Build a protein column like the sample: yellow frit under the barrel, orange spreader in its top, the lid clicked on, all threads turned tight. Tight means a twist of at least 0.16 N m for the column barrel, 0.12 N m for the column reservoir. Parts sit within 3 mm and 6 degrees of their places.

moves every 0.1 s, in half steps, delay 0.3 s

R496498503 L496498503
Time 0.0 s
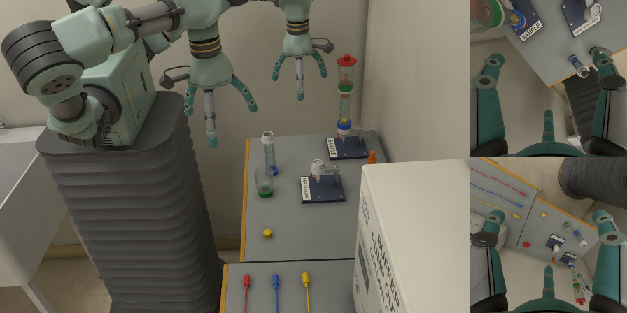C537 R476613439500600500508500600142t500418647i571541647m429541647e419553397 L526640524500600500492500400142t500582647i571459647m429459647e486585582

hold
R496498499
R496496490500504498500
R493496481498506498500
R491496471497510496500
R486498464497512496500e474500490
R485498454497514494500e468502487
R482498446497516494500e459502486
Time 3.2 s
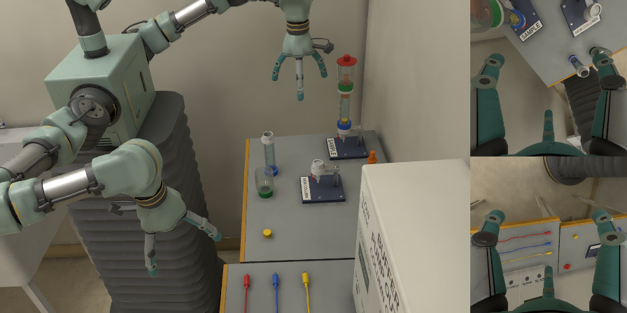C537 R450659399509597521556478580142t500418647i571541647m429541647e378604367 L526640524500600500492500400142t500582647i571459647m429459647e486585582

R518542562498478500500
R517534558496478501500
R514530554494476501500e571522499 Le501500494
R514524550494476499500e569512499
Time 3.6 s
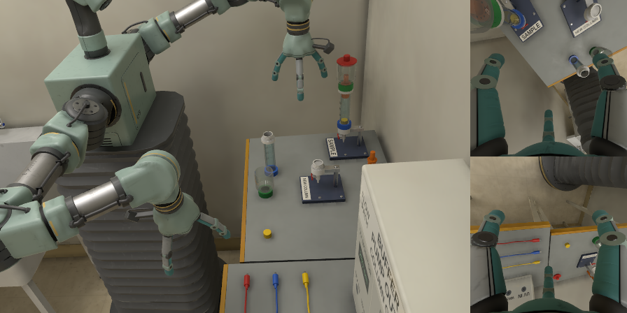C537 R454670410504597525546476586142t500418647i571541647m429541647e389616365 L526640524500600500492500400142t500582647i571459647m429459647e486585582

R513520545490476500500e567500504 Le501498496
R511516543488476498500e570494505 Le501502496
R507512533488480500500e562488507 Le501506496
R504508528488482498500e552486508
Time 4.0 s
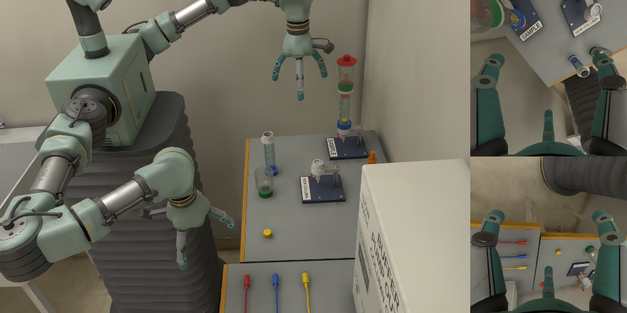C537 R456675418501597523536478591142t500418647i571541647m429541647e397619365 L527640524500600500492500400142t500582647i571459647m429459647e486585582

R503506522488484498500e550480508 Le503504493
R502504516486484498500e546476509
R502502512486486498500e544476509
R501500508488488498500e538474512
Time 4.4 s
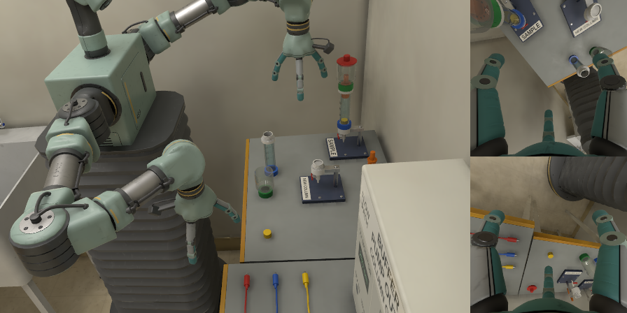C537 R458678424499599516523485596142t500418647i571541647m429541647e408617366 L526640524500600500492500400142t500582647i571459647m429459647e486585582

R501498506488490500500e534476509
R501498504490490500500
R500496502490492500500e523482505
R498496500492494499500
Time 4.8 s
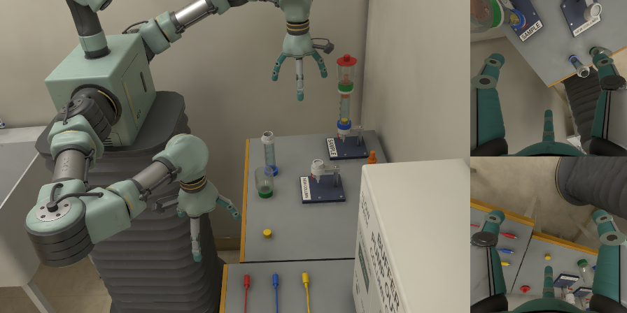C537 R459679426500600507514493599142t500418647i571541647m429541647e415612368 L526640524500600500492500400142t500582647i571459647m429459647e486586582

R498496500494496499500
R498498500496496499500
Re509492505
hold
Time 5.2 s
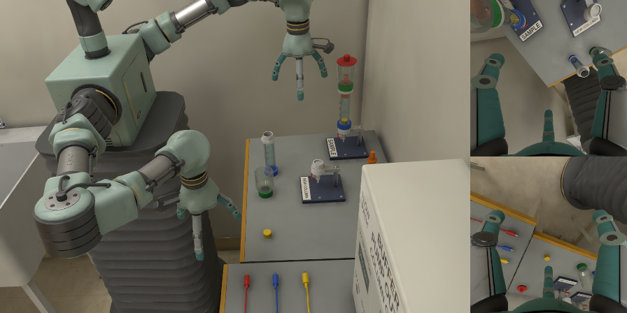C537 R459679425499600502510498599142t500418647i571541647m429541647e418610368 L526640524500600500492500400142t500582647i571459647m429459647e486585582

hold
hold
hold
hold
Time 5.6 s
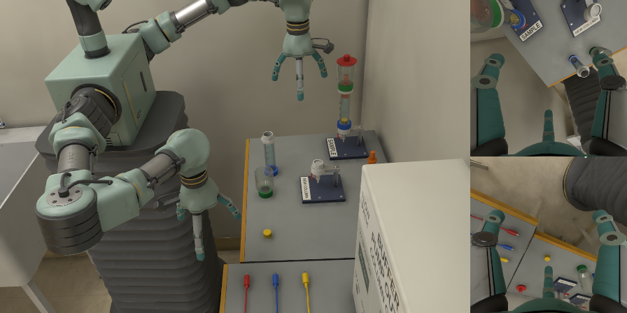C537 R459679425500600500508500600142t500418647i571541647m429541647e419609369 L526640524500600500492500400142t500582647i571459647m429459647e486585582

hold
R497494505
R495494505
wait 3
L494488503
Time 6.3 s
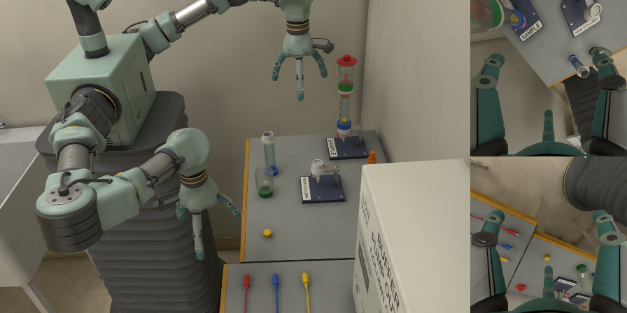C537 R459679425500600500508500600142t500418647i571541647m429541647e419609369 L526640524500600500492500400142t500582647i571459647m429459647e486585582

L490476504
L484454504
L476434504
L464410504
L452392505
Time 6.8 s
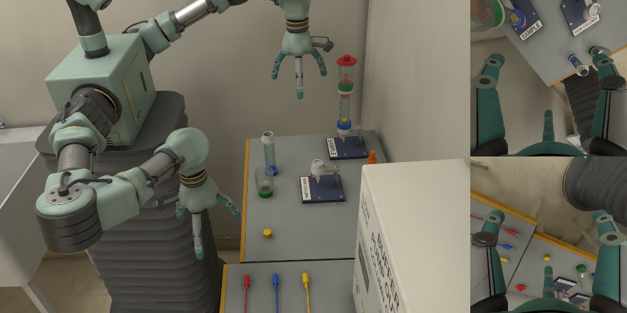C537 R459679425500600500508500600142t500418647i571541647m429541647e419609369 L526637524500600500492500400142t500582647i571459647m429459647e485583582

L440380507
L431378509
L422390508
L423412510
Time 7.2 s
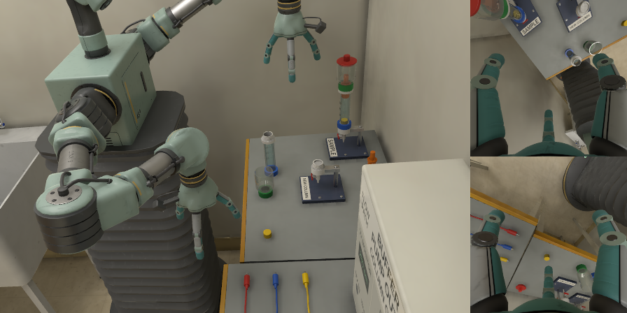C537 R459679425500600500508500600142t500418647i571541647m429541647e419609369 L520624524500600500492500400142t500582647i571459647m429459647e482576582

L429444509
L443474509
L460496506
L477506506
